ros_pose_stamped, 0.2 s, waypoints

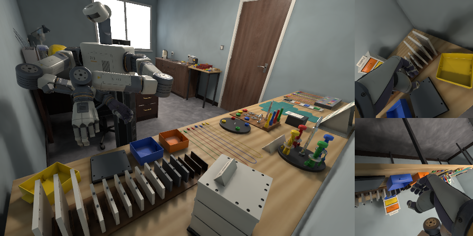R 342 238 909, 73 69 1, -48 52 -71, 27, tips 15 26 125, 21 67 125, 4 68 125, -12 69 122, -28 71 109. L 628 235 961, -1 0 -100, -83 -56 0, 17, tips 15 -31 124, 23 -63 126, 6 -63 125, -10 -40 66, -21 -39 60. Base. Camera 1045 622 1314, -89 -12 -44, -18 98 8
right_pose: {position: {x: 0.3420, y: 0.2384, z: 0.9093}, orientation: {x: -0.492, y: 0.504, z: -0.012, w: 0.710}}
right_gripper: {position: 0.0270}
right_thumb: {thumb_x: 0.0152, thumb_y: 0.0256, thumb_z: 0.1245}
right_index: {index_x: 0.0210, index_y: 0.0675, index_z: 0.1255}
right_middle: {middle_x: 0.0041, middle_y: 0.0678, middle_z: 0.1252}
right_ring: {ring_x: -0.0124, ring_y: 0.0687, ring_z: 0.1217}
right_little: {little_x: -0.0275, little_y: 0.0707, little_z: 0.1092}
left_pose: {position: {x: 0.6285, y: 0.2354, z: 0.9612}, orientation: {x: 0.883, y: -0.470, z: -0.003, w: 0.001}}
left_gripper: {position: 0.0169}
left_thumb: {thumb_x: 0.0152, thumb_y: -0.0309, thumb_z: 0.1243}
left_index: {index_x: 0.0233, index_y: -0.0628, index_z: 0.1258}
left_middle: {middle_x: 0.0060, middle_y: -0.0627, middle_z: 0.1252}
left_ring: {ring_x: -0.0098, ring_y: -0.0401, ring_z: 0.0662}
left_little: {little_x: -0.0213, little_y: -0.0391, little_z: 0.0596}
base: {forward: 0.0000, left: 0.0000, turn_left: 0.000}

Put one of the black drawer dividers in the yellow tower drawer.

right_pose: {position: {x: 0.3410, y: 0.2389, z: 0.9096}, orientation: {x: -0.491, y: 0.504, z: -0.014, w: 0.710}}
right_gripper: {position: 0.0268}
right_thumb: {thumb_x: 0.0154, thumb_y: 0.0256, thumb_z: 0.1245}
right_index: {index_x: 0.0210, index_y: 0.0677, index_z: 0.1255}
right_middle: {middle_x: 0.0041, middle_y: 0.0679, middle_z: 0.1244}
right_ring: {ring_x: -0.0125, ring_y: 0.0690, ring_z: 0.1218}
right_little: {little_x: -0.0275, little_y: 0.0706, little_z: 0.1092}
left_pose: {position: {x: 0.6274, y: 0.2358, z: 0.9619}, orientation: {x: 0.883, y: -0.470, z: -0.001, w: 0.001}}
left_gripper: {position: 0.0168}
left_thumb: {thumb_x: 0.0153, thumb_y: -0.0307, thumb_z: 0.1244}
left_middle: {middle_x: 0.0068, middle_y: -0.0627, middle_z: 0.1253}
left_ring: {ring_x: -0.0099, ring_y: -0.0402, ring_z: 0.0669}
left_little: {little_x: -0.0206, little_y: -0.0387, little_z: 0.0598}
base: {forward: 0.0158, left: -0.0136, turn_left: -0.061}
